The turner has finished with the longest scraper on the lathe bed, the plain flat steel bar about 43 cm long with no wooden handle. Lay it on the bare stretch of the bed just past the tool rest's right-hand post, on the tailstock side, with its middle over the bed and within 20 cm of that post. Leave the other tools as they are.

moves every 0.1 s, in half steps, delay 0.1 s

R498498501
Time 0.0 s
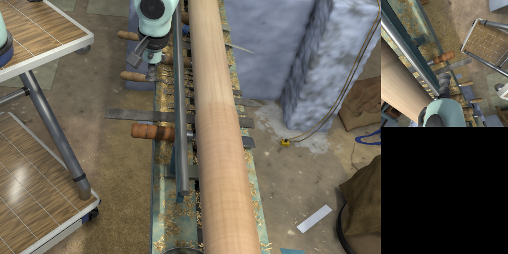C544 R497655444500600500401500514040e433543474

R498500504499500498500
R498506508496500498500
R495514515493500492500
R494526522490500487500
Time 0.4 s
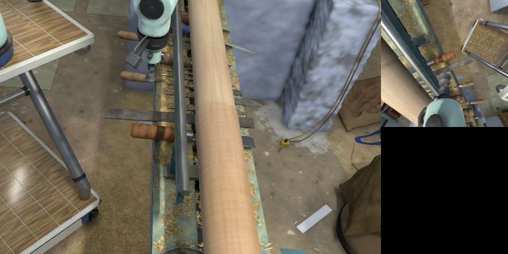C544 R496657445503600497401503514040e433543476

R494538529486498485500
R493548536484498481500
R491552540485498479500
R491554540487498478500
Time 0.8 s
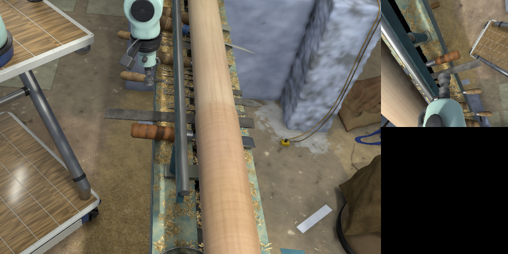C544 R495669454518597486403520511040e436544486

R489556541490498478500
R489558544490496478500
R487562545490494478500
R485564546491494477500
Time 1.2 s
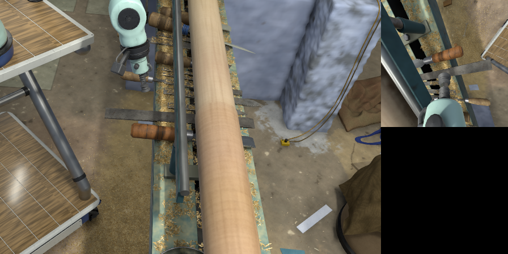C544 R493681462532593480406534507040e445554508

R483562542492492479500e542572591
R482554536494492482500e535570575
R483546531494494485500e526564564
R484536528496494489500e517554553
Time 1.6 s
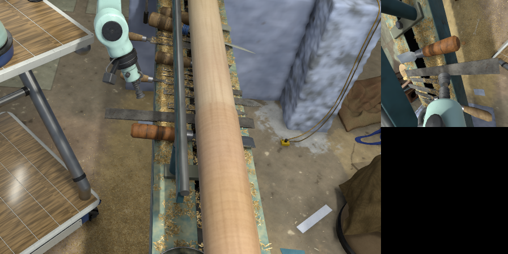C544 R490694470545586477411546500040e453570526

R486524520498496492500e511540538
R488514512497498495500e507526524
R492508507e503514512
hold
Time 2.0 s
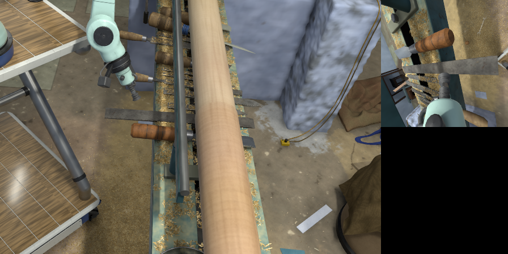C544 R488698473549584477414550497040e455576532

hold
hold
R498498501
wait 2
R497496502
hold
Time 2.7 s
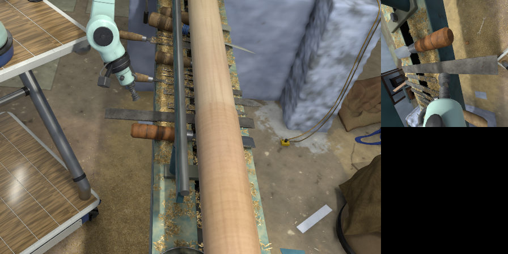C544 R488698474549584477413550497040e454576532

hold
hold
R502500499501498502500
R504502500502498503500
R508504502504498507500
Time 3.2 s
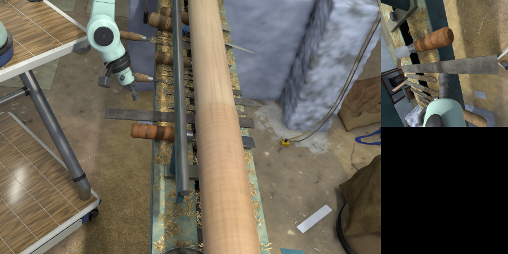C544 R489698474548585478413549497040e455575531

R514506504507498512500
R520512502510496517500
R525518504512496521500
R532522502513496522500
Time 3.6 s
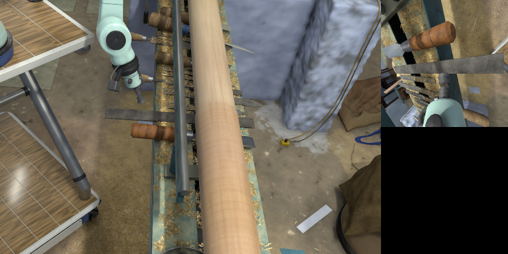C544 R493701474538591485407538498040e458572520

R533524501514494524500
R529526502515494521500
R524524502513494518460
R518522503509496516500
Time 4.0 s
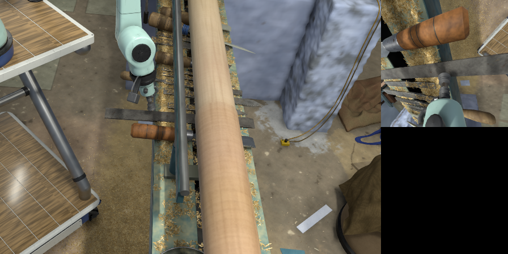C544 R500707475523597496403522496040e465571501

R513520502507498512500
R508520502506498506500
R505520501504498502500
R501514502
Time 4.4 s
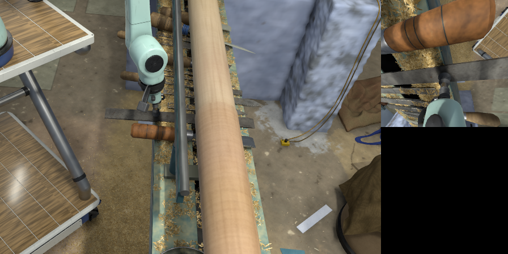C544 R503712475517599500402517496000e468574493

R498508501
hold
R496502500500500500500
R493500500
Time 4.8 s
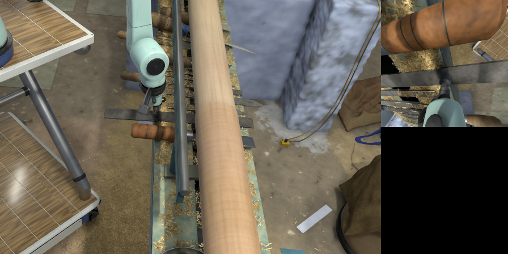C544 R503713475516599500401516495000e469575492

R490496499
R484494500
R477490500
R469490499
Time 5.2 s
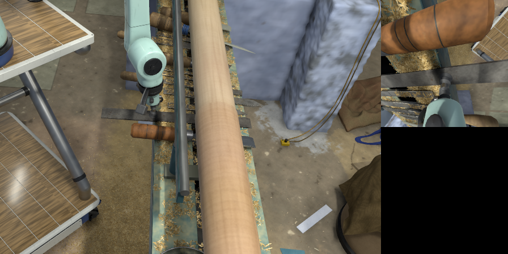C544 R500713475516599500401516495000e468574493

R464490498
R467492499
R474494499
R481492499
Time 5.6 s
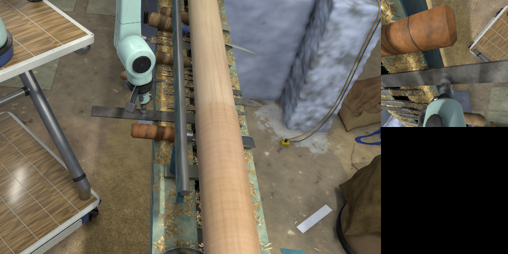C544 R493712475516599500401516495000e467573495

R487496501500500500530
R493498500
R497498499
hold
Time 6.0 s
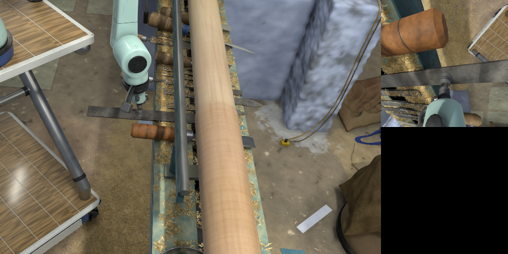C544 R492712474516599500401516495040e467573495

hold
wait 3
R501492502
R507486500
R522482501
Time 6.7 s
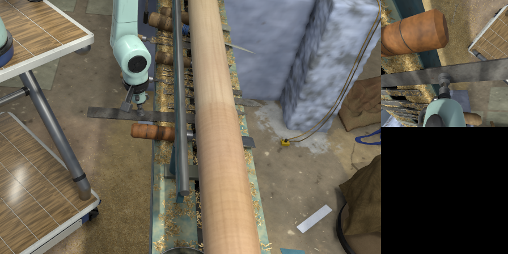C544 R492711474516599501401516495040e466572495

R536484502500500500460
R544494504
R546506503
R533516504
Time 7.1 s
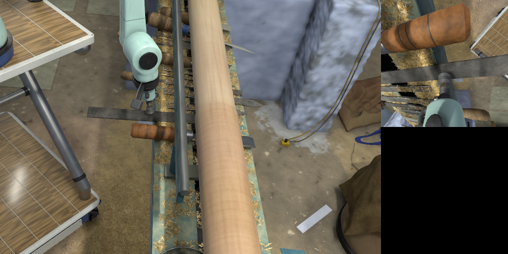C544 R501710475516599501401516495000e467572491

R517520502
R507514500
R500506500
hold
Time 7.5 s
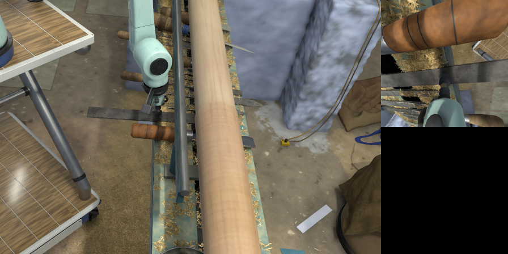C544 R505713475516599501401516495000e469575491

hold
R497498499
R497492499
R497484499
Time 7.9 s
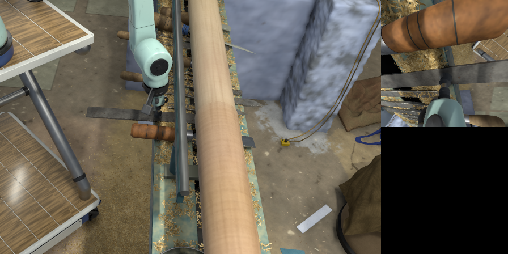C544 R505713475515599501401515495000e469575491

R498474501
R498470501
R498466501
R498472501
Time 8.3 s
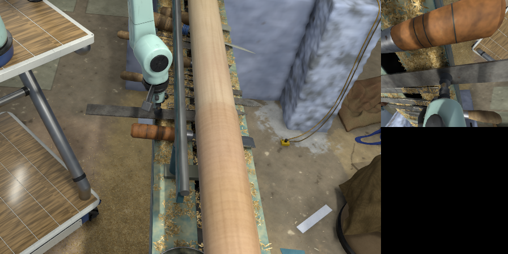C544 R504709475515599500401515495000e466571490

R498482501501500497500
R498490501
hold
hold
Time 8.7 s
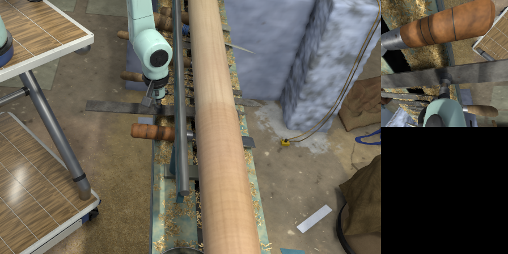C544 R504706475516599501401516495000e465569489

R493490500
R486484499
R473474497
R464466493499496498500
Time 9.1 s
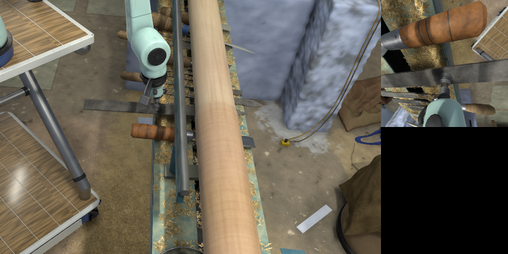C544 R501704475516599501401516495000e463567489

R457464486499492498500
R455464478500488500500
R458470464500482500500
R463476452500478500500
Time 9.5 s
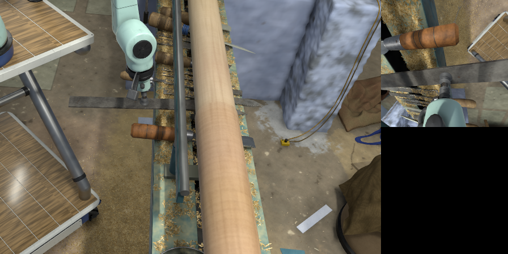C544 R492698469516599502402516485000e456560484

R465486440502476499500
R463492429501474497500
R454494418499476498500
R447494410500478500500
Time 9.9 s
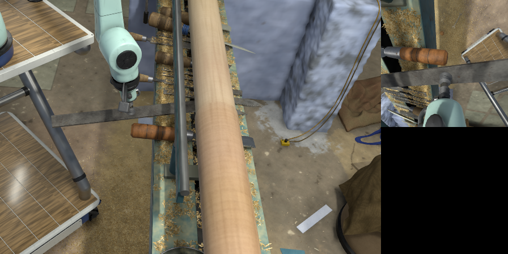C544 R483696454516599505407516467000e452557468

R444494408500480500500
R440494410502484499500
R440494413502488499500
R440496413499492498500
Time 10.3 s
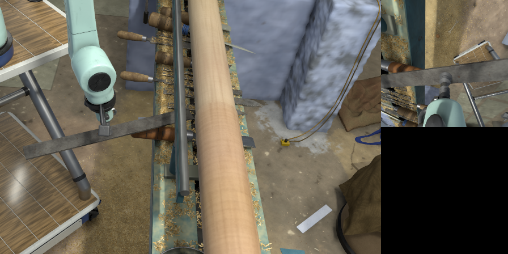C544 R471696434514599508412516455000e442556447

R441496419499496498500
R444494424
R449494428
R455494436
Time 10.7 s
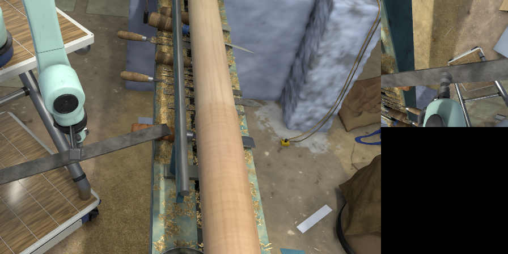C544 R458696416514599508413516453000e427557429

R465494444502506499500
R470496448501510497500e426516441
R476496451499510498500e451512464
R486494457500512500500e455514466
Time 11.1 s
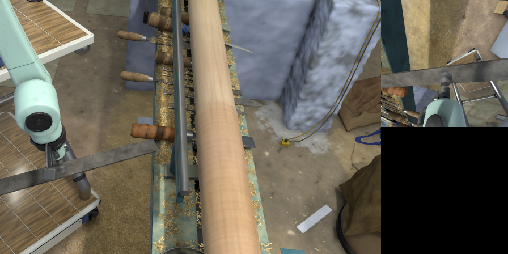C544 R452696404515599507411516458000e410560416

R498494462500516500500e468514473
R510494469499516498500e484514481
R525496479499518498500e503512489
R540494486500518500500e520512495
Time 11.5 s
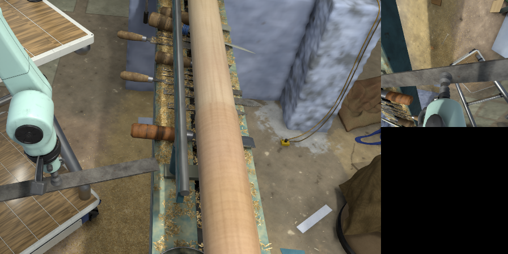C544 R455697396515599505405516472000e406563412

R559494493500518500500e538512501
R574494500499520498500e547514505
R587496507499520498500
R597498511499516498500
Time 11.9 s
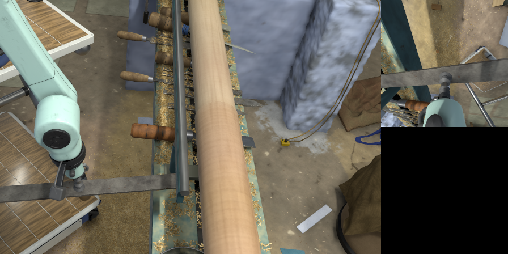C544 R470697395516599503403516484000e416566412

R599508514499514498500
R597518515501512497500
R594530514501508497500
R587538514499506498500
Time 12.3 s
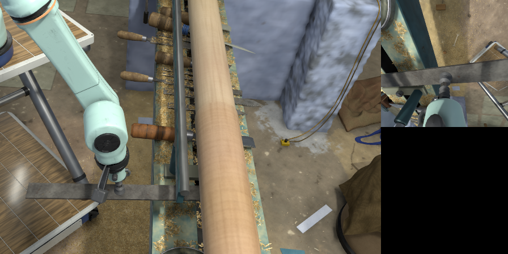C544 R494703398517599501402517494000e431575413

R573538510499504498500
R560534507
R544524504500502496500
R531516505
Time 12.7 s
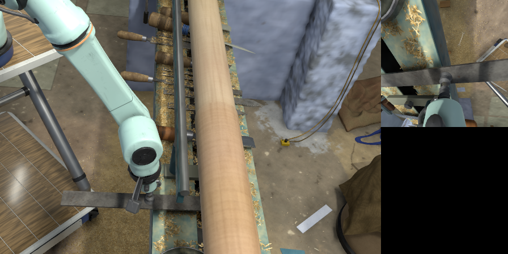C544 R506711399517598501402518496000e443585413

R523508503500500493500
R517502502500500488500
R514496501499500487500
R514496504501498486500
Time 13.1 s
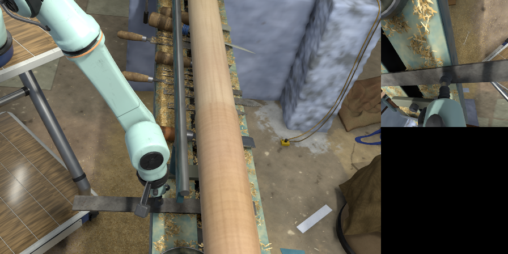C544 R511712400524597501403524496000e446586415

R510496501500500488500
R508498502500500493530
R505500501
R502500499500500496500
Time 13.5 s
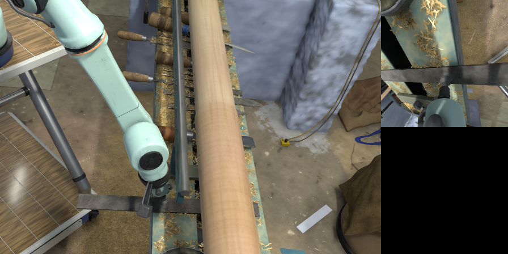C544 R512713400528596501404528496000e447586416

hold
hold
hold
hold
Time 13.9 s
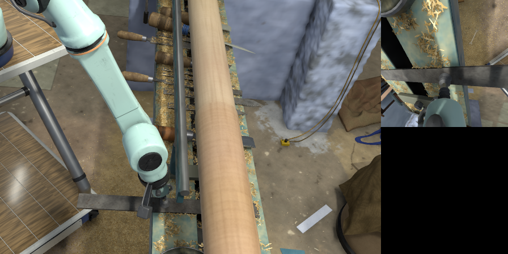C544 R513713400530595501405530496040e448586417

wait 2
R497492502
R492484502
R487474501498500497500
R481466499495500496500
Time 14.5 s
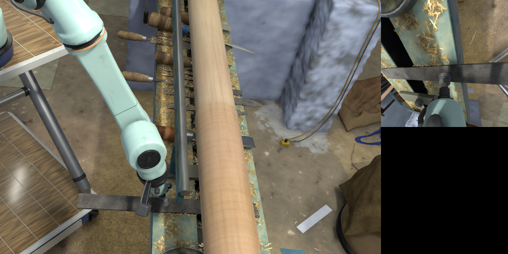C544 R511710400531595501405531496040e447583419

R478464501494500494500
R470464501493502492500
R463458501490502492500
R458454499488502491500
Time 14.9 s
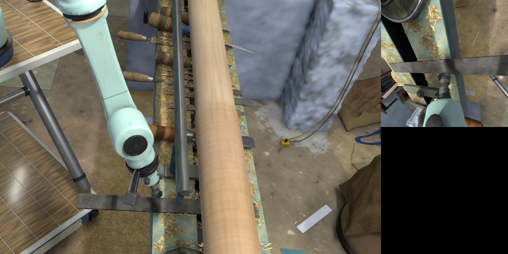C544 R505702400536593495407536495040e450573433

R448450498487502489500
R438446497485502486500
R435448496482504485500
R436454498483504487500
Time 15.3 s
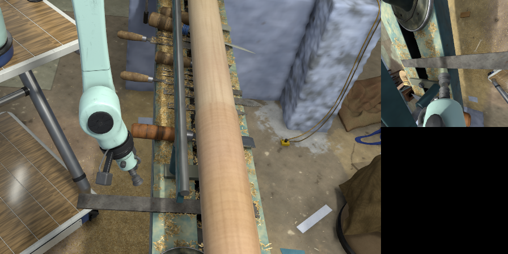C544 R492690399545588484411545492040e452564450

R443464498487502489500
R452472498489502490500
R467482499491502493500
R482488501
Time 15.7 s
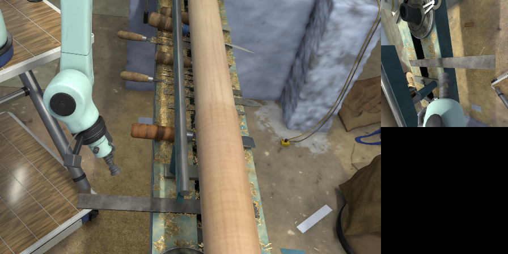C544 R482684398551582475414550489040e451560455

R492494502499500498500
hold
hold
R498498501
